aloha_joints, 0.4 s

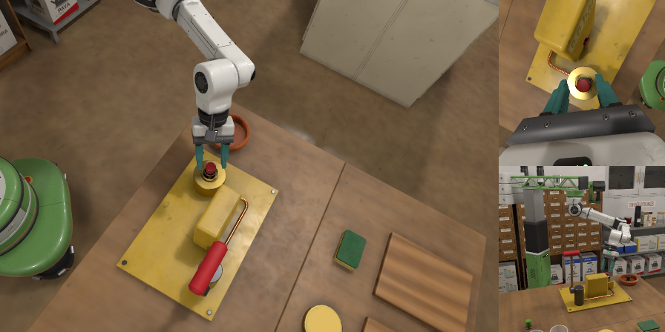R joints -19 73 91 91 -85 -67 -150, 740 -334 130, -6 -42 -91, -99 16 -1, 50. Torso joints 555. Camera 571 -714 897, 30 40 -87, 94 -30 18
[-0.334, 1.271, 1.583, 1.585, -1.475, -1.175, -2.616, 0.54, 0.555]

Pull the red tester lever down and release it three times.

[-0.236, 1.400, 1.484, 1.638, -1.508, -1.218, -2.609, 0.59, 0.554]
